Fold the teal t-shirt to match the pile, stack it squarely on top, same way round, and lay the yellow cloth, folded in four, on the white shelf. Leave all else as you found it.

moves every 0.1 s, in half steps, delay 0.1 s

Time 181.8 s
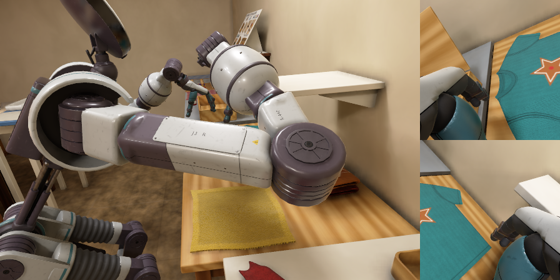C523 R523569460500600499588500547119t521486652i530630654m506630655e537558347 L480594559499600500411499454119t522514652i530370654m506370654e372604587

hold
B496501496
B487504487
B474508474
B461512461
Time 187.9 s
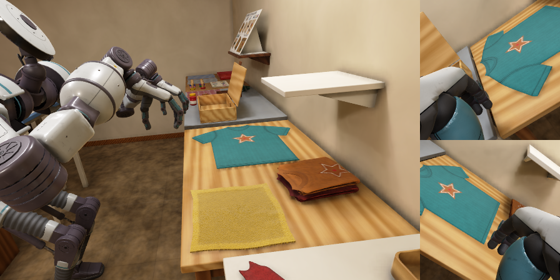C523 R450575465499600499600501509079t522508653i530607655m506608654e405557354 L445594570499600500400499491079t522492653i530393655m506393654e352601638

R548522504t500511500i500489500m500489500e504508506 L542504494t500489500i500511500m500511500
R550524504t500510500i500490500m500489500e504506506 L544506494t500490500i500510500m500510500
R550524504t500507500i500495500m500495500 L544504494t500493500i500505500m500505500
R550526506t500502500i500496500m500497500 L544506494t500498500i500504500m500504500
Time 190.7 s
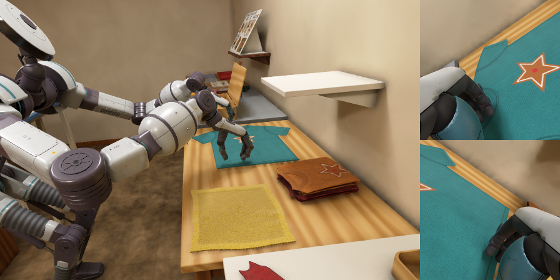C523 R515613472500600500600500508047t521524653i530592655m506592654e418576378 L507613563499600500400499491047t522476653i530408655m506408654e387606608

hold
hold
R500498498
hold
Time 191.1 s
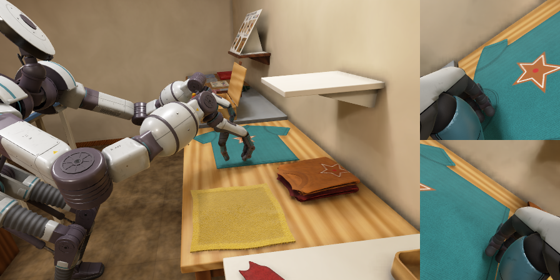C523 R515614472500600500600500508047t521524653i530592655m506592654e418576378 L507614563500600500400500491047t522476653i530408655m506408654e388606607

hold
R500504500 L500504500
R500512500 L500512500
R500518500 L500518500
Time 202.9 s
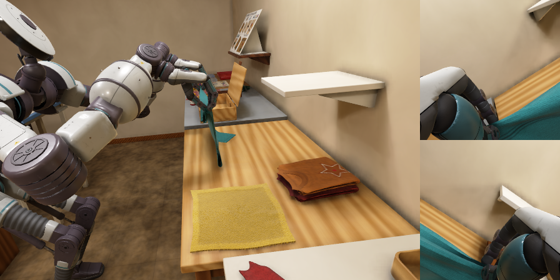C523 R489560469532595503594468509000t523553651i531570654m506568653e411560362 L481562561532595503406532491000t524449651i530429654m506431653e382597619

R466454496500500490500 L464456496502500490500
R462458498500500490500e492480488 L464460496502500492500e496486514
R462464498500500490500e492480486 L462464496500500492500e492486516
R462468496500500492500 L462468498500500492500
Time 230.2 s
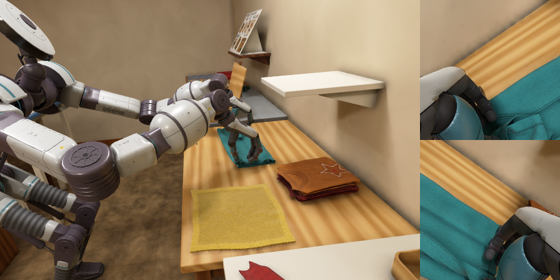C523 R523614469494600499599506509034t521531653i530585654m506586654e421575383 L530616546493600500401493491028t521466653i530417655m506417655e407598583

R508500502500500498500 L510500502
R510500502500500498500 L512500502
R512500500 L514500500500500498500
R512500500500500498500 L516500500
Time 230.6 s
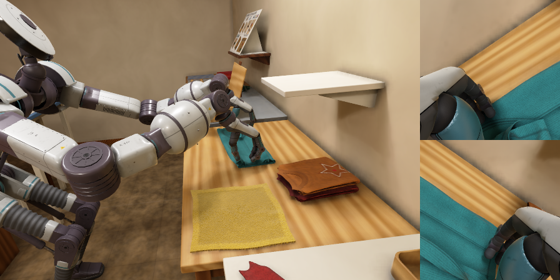C523 R525614469496600499600504509037t521529653i530587655m506587654e421575384 L532616546495600500401495491041t521472653i530411655m506411655e408597583

R512500500502500496500 L516500502500500498500
R514500502 L514500502500500496500
R514500500500500498500 L514500500e504492502
R512498502500500496500 L516500500502500496500
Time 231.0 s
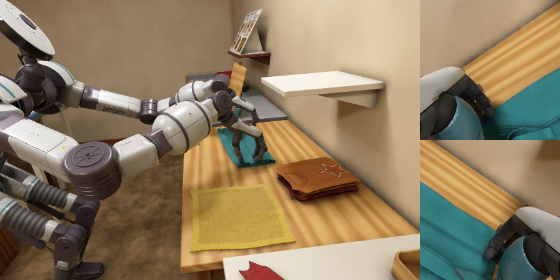C523 R528614470498600500600502509037t521529653i530587655m506587654e422575385 L536616547497600500400497491041t521472653i530411655m506411655e409596582

R512500500e502494502 L514498502
R512498500500500498500 L512496500500500496500
R512494500500500498500 L512494500
R512488502 L512490502
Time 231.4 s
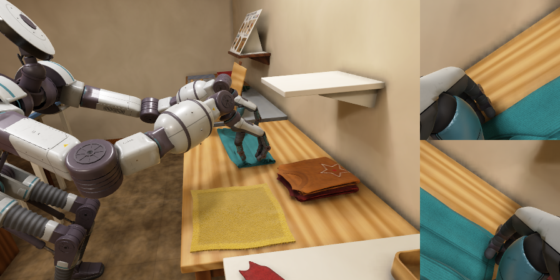C523 R531613470499600500600501509037t521529653i530587655m506587654e422574386 L539615547500600500400500491041t521472653i530411655m506411655e410594581

R512480502 L512480502
R508474502 L510474500
R504472502 L506472502
R502472502 L500472508
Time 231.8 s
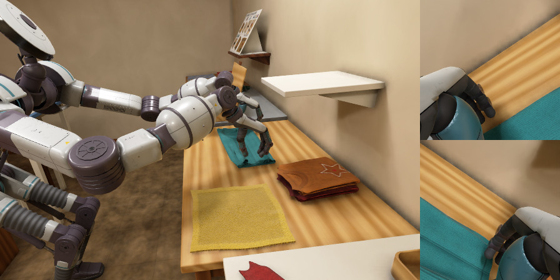C523 R533609470500600500600500509037t521529653i530587655m506587654e424573388 L541611547500600500400500491041t521472653i530411655m506411655e412591580

R498474502 L496474514
R494476504 L492474522
R492474506 L490474530
R490474506 L486474534
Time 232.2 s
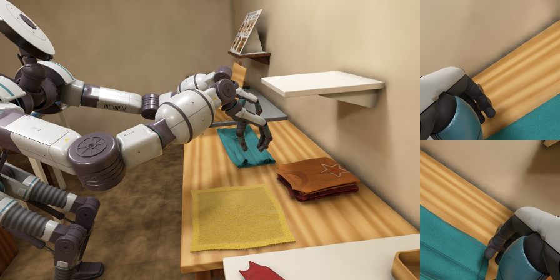C523 R532603471500600500600500509037t521529653i530587655m506587654e424570388 L540605551500600500400500491041t521472653i530411655m506411655e412589582

R488476506e502484494 L486476534
R488478506 L486480532
R490480504 L488482528
R494490502 L492488516
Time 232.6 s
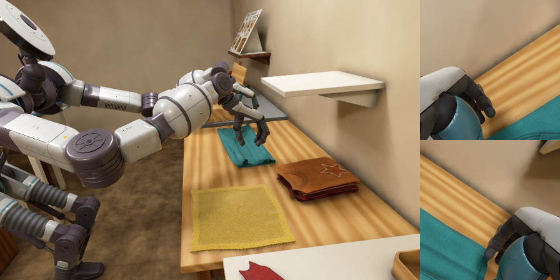C523 R530598472500600500600500509037t521529653i530587655m506587654e425568387 L537600558500600500400500491041t521472653i530411655m506411655e410589587

hold
hold
L502500500
R500500502t500498500i500502500m500501500 Lt500501500i500499500m500499500
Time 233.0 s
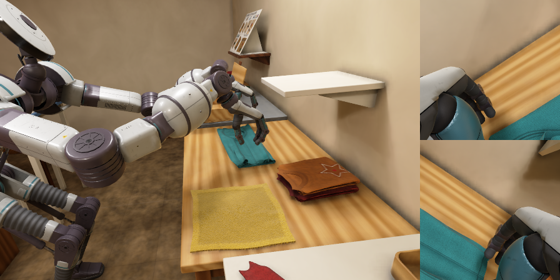C523 R529597472500600500600500509037t521529653i530587655m506587654e425567387 L536600559500600500400500491041t521472653i530411655m506411655e410588588

R496500506500494500500t500495500i500505500m500505500 L498500498500498500500t500505500i500496500m500496500
R494500510500486500500t500491500i500509500m500508500 L496502494500494500500t500508500i500492500m500492500
R492502512500480500500t500490500i500509500m500509500 L496502492500492500500t500509500i500492500m500492500
R490502514500478500500 L496502492500490500500
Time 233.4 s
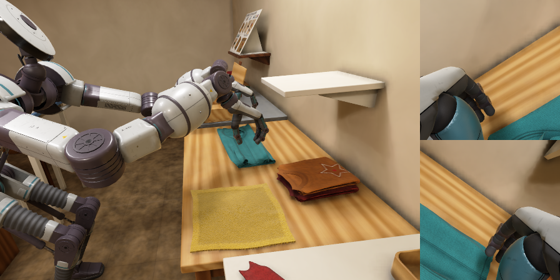C523 R528597473500600500599500514046t521525653i530591655m506592655e425567387 L536600559500600500401500489049t521476653i530407655m506407655e410589588

R488502516500476500500i500503500 L494502492500490502500
R490502516502474500500 L494504492500488502500
R490504516502470500500m500501500 L496504492500488500500
R490506516500470500500 L494506490500488500500
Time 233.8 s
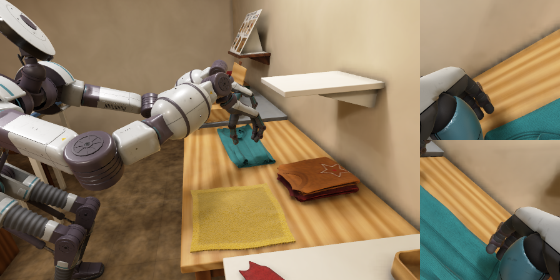C523 R526598477500600500594500534059t521518653i530598655m505597655e424569386 L535600557499600500402499480060t521482653i530402655m506402655e410589587

R488508518500468500500 L494508490500488502500
R488508518502468500500e498502498 L494508490500486502500
R490510516502466500500 L494510492500486500500
R490508514500466500500 L494510490500486500500
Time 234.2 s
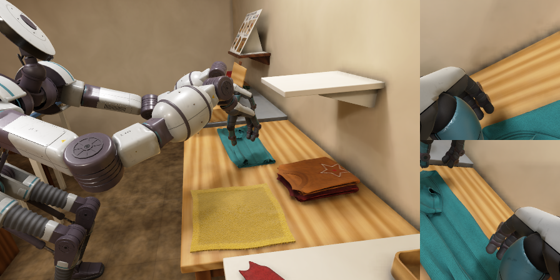C523 R523599481501600500583500556060t521518653i530598655m505598655e424570386 L534602555499600499405499470060t521482653i530402655m506402655e410591585

R490512514500466500500 L496512492500484502500
R492512514500464500500 L496510494500484502500
R494514512500464502500 L496512494500486502500
R494514510500464502500 L496512494500486500500e504500494
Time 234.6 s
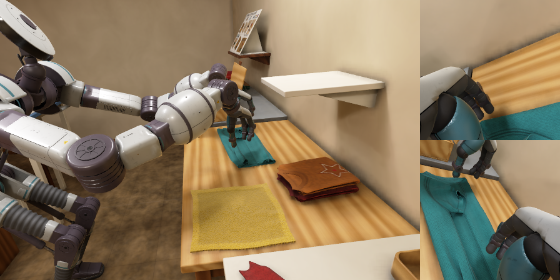C523 R521602484501600500565500576060t521518653i530598655m505598655e424571387 L532604553498600499409498459060t521482653i530402655m506402655e410592583

R494514508500464500500 L496512494500484500500
R496512506500466500500 L498512496500486502500
R496514506500472502500 L498514494500490502500
R498516504500478502500 L498514498500492500500
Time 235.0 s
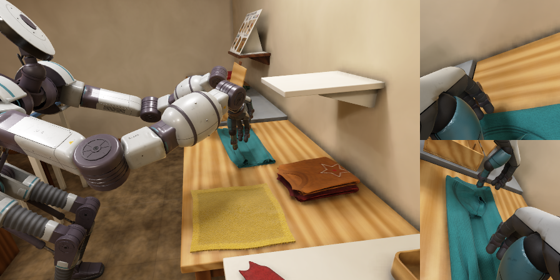C523 R520604486501600500542500591060t521518653i530598655m505598655e425573391 L532607552498600499413497450060t521482653i530402655m506402655e411593581

R498518502500482500500 L498516498500492500500
R498516502500484500500 L498516498
R496518502500486500500 L498516498502496500500
R498518502500486500500 L498516498500496500500
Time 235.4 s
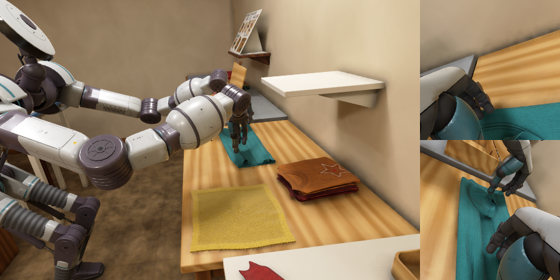C523 R520608486500600500529500596060t521518653i530598655m505598655e426575395 L531610551498600498416497446060t521482653i530402655m506402655e410595579

R500518500500488500500e504500508 L498516498500496500500
R500516500500490500500 L500514500500496500500
R500514500500490500500 L500512498
R498514500500490502500 L500510498500498500500
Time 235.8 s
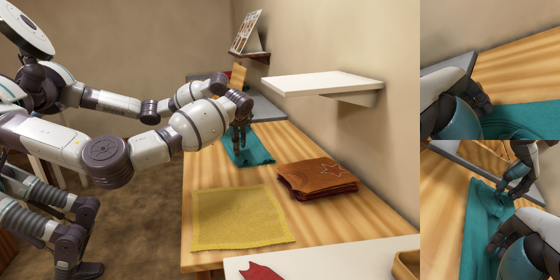C523 R520612486501600500521500598060t521518653i530598655m505598655e427576397 L531613551498600498418497443060t521482653i530402655m506402655e410596579

hold
R500502500
L498500500
hold
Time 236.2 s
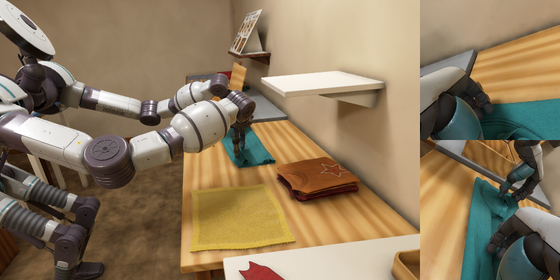C523 R520613486500600500517500598060t521518653i530598655m505598655e427576398 L531614551498600499418497443060t521482653i530402655m506402655e410597578

R500502500 L500502500
R500508500 L502508500
R500514500 L500514500
R500516500 L500516500
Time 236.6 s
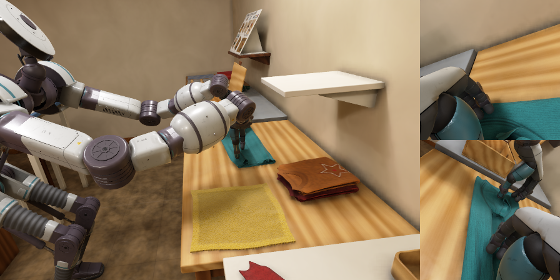C523 R520614486500600500518500598060t521518653i530598655m505598655e427577398 L531615551498600499418497443060t521482653i530402655m506402655e410597578

R500514500 L500516500
R500512500 L500512500
R500508500 L498508500
R500506500 L500504500
